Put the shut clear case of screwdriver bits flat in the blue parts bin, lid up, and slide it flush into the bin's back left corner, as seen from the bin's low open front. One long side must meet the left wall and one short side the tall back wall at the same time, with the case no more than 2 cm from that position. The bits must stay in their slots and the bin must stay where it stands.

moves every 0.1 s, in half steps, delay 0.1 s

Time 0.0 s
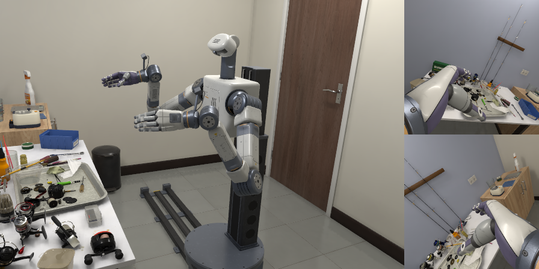C517 R391562669441534427421492561096t515488623i521606624m504606625r487607622l472604602e437619733 L457577550429541558570529565096t515512623i521394624m504394625r487393622l472396602e551635552

hold
B500501503
B500504510
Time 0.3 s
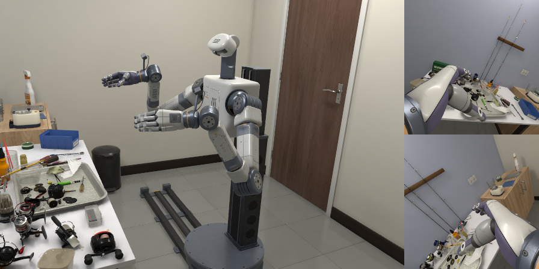C517 R391562669441534427421492561096t515488623i521606624m504606625r487607622l472604602e437619733 L457577550429541558570529565096t515512623i521394624m504394625r487393622l472396602e551635552

B500509520
B500513530
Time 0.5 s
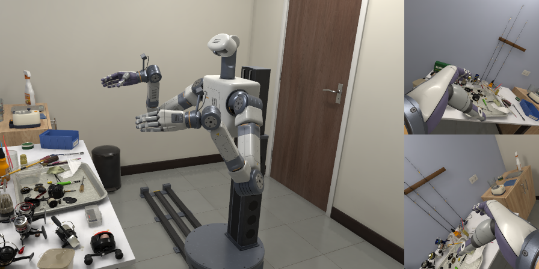C517 R391562666442534426420493559096t515488623i521606624m504606625r487607622l472604602e437619731 L460577548428541556569529566096t515512623i521394624m504394625r487393622l472396602e553635551

B500517540
B501521548
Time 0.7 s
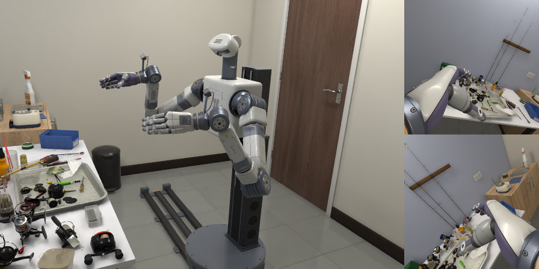C517 R393562655446534423417492555096t515488623i521606624m504606625r487607622l472604602e435619724 L467577540426541553565529570096t515512623i521394624m504394625r487393622l472396602e559635549

B502525556
B503528562
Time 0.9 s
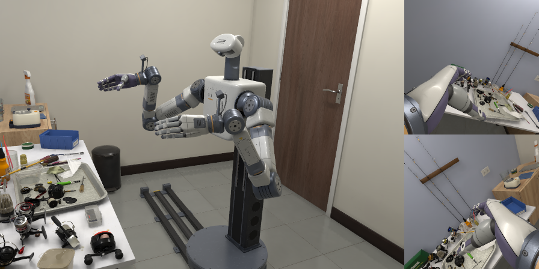C517 R396562638452534419413492548096t515488623i521606624m504606625r487607622l472604602e433619712 L479577530422541546560529575096t515512623i521394624m504394625r487393622l472396602e569635546

B505531568
B507533573
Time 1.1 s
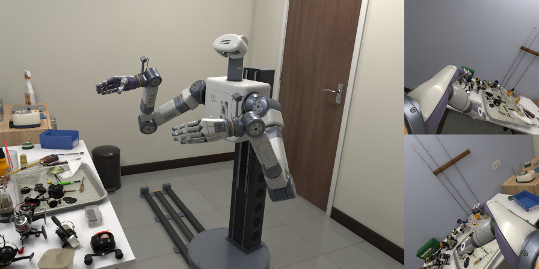C517 R402562617461534415408492539096t515488623i521606624m504606625r487607622l472604602e431619695 L495577518417541538552529580096t515512623i521394624m504394625r487393622l472396602e582635543

B510534577
B512534579
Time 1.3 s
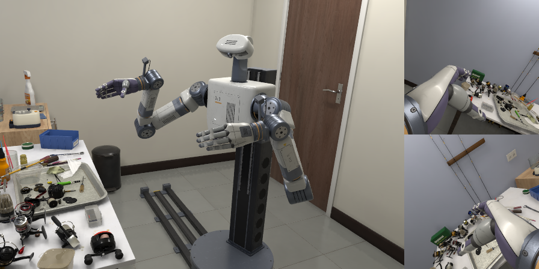C517 R410562594471534411404492529096t515488623i521606624m504606625r487607622l472604602e431619675 L515577506413541529542529586096t515512623i521394624m504394625r487393622l472396602e598635541

B513534579
B516533579
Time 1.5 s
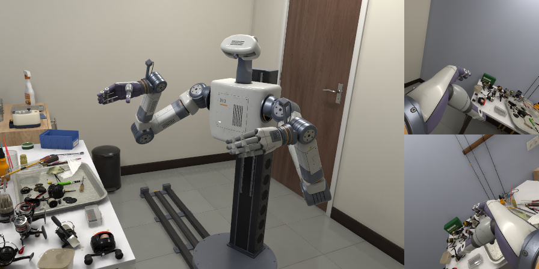C517 R421562569482534408402492517096t515488623i521606624m504606625r487607622l472604602e432618653 L535577494411541518532529590096t515512623i521394624m504394625r487393622l472396602e614635540

B518531576
B518529573
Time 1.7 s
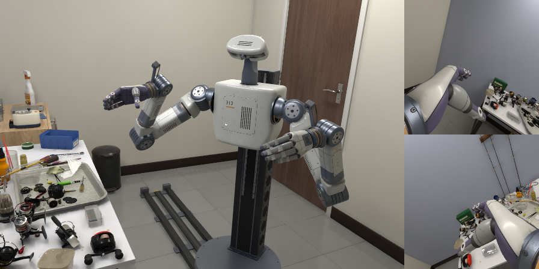C517 R434561546493534406400492505096t515488623i521606624m504606625r487607622l472604602e435619630 L557577485409541507520529593096t515512623i521394624m504394625r487393622l472396602e629635540

B518525568
B518522563
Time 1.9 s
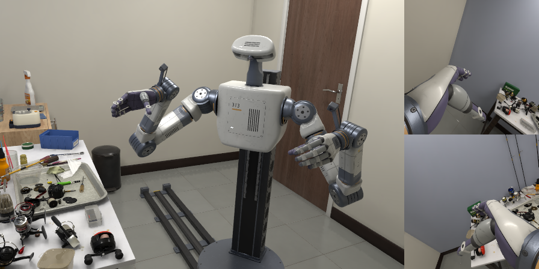C517 R448562525503534406400492494096t515488623i521606624m504606625r487607622l472604602e439618608 L576577479409541497510529595096t515512623i521394624m504394625r487393622l472396602e643635542

B517519557
B515515550
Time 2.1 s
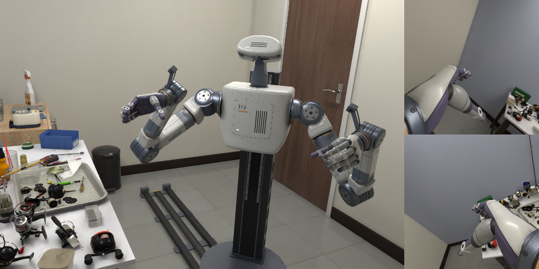C517 R460562509512534407402492484096t515488623i521606624m504606625r487607622l472604602e444618590 L593577475410541488501529596096t515512623i521394624m504394625r487393622l472396602e653635544

B512511540
B510509531
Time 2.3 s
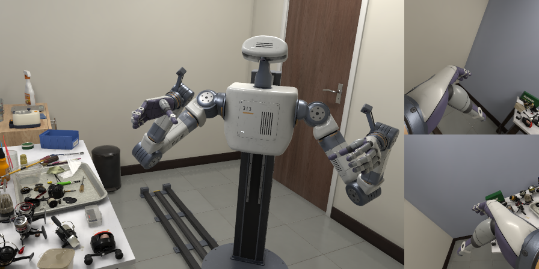C517 R471562497519534408403492477096t515488623i521606624m504606625r487607622l472604602e449618576 L605577473411541482494529595096t515512623i521394624m504394625r487393622l472396602e661635547

B507506522
B504503512
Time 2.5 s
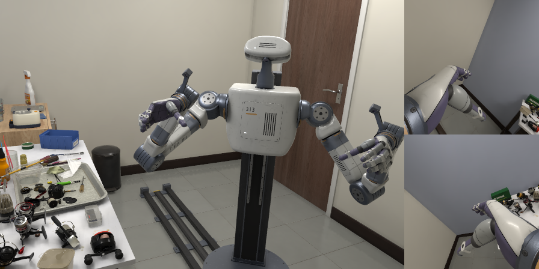C517 R477562491523534409404492473096t515488623i521606624m504606625r487607622l472604602e453618567 L612577473412541478490529595096t515512623i521394624m504394625r487393622l472396602e666635549

hold
hold
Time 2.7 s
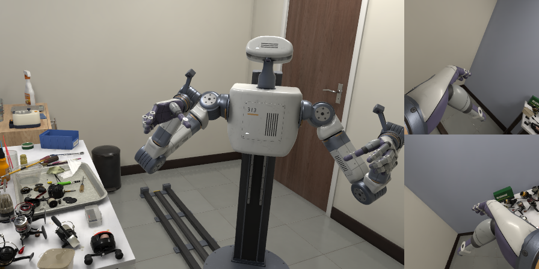C517 R479562489524534409404492471096t515488623i521606624m504606625r487607622l472604602e454618564 L615577472412541477489529595096t515512623i521394624m504394625r487393622l472396602e668635550

hold
hold
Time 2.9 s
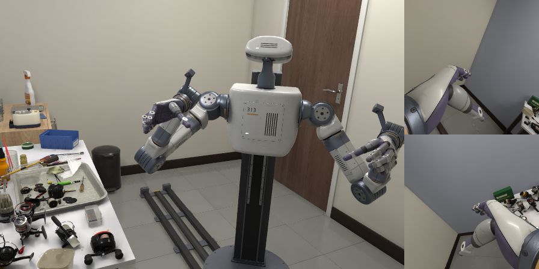C517 R479562489524534409404492472096t515488623i521606624m504606625r487607622l472604602e454619564 L614577473412541477489529595096t515512623i521394624m504394625r487393622l472396602e668635550

hold
hold
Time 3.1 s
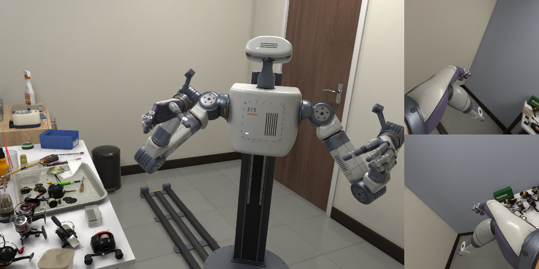C517 R479562489524534409404492472096t515488623i521606624m504606625r487607622l472604602e454619564 L614577473412541477489529595096t515512623i521394624m504394625r487393622l472396602e668635550

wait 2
Rt500497499i500504498m500501499
Rt500490495i500512494m500508496r500504498l500502499
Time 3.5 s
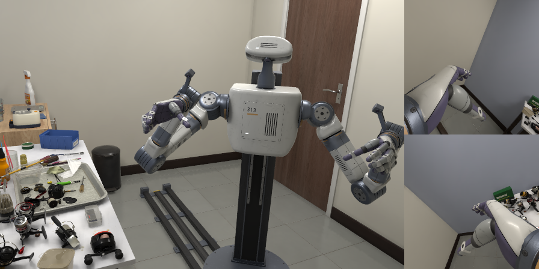C517 R479562489524534409404492472096t515488623i521606624m504606625r487607622l472604602e454619564 L614577473412541477489529595096t515512623i521394624m504394625r487393622l472396602e668635550

Rt498483490i500519488m500514491r500512493l499507495
Rt500480486i500520486m500516489r500516490l499511491
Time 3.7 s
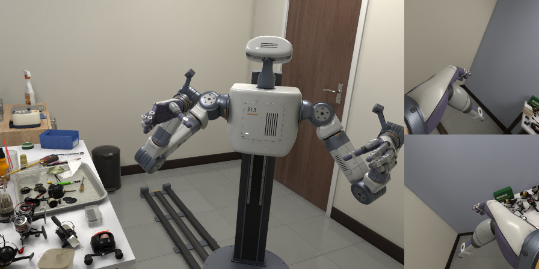C517 R479562489524534409404492472096t515481620i521610622m504611623r487609621l472605602e454619564 L614577473412541477489529595096t515512623i521394624m504394625r487393622l472396602e668635550

Rt500485488i500515487m500515488r500516488l498517484
Rt499492493m500512491
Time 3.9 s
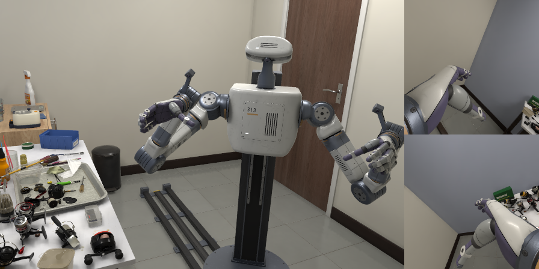C517 R479562489524534409404492472096t514469612i521624613m504621615r487620614l472611598e454619564 L614577473412541477489529595096t515512623i521394624m504394625r487393622l472396602e668635550

Rt498497497r500508493
Rr500505496l499506494
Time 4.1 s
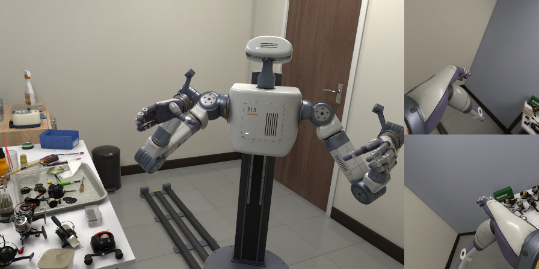C517 R479562489524534409404492472096t514464608i521629608m504629610r487626608l471620589e454619564 L614577473412541477489529595096t515512623i521394624m504394625r487393622l472396602e668635550

R499502502t502503503i500494505m500495505r500496504l501496504
R487512509506508499500t502510508m500494505r500495504
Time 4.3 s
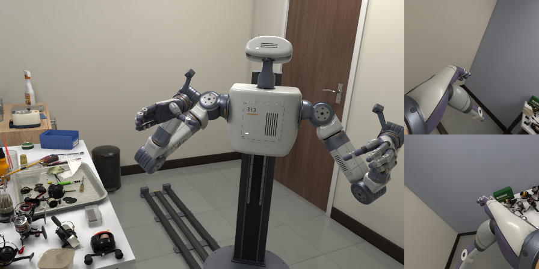C517 R479562489524534409404492472096t513464607i521630607m504631609r487630606l470623586e454619564 L614577473412541477489529595096t515512623i521394624m504394625r487393622l472396602e668635550

R472526518510516495500t502509507i500494505m500494505r500495504l501496504
R453544529517526492500t501504503i500494504m500494504r500495504l501498502
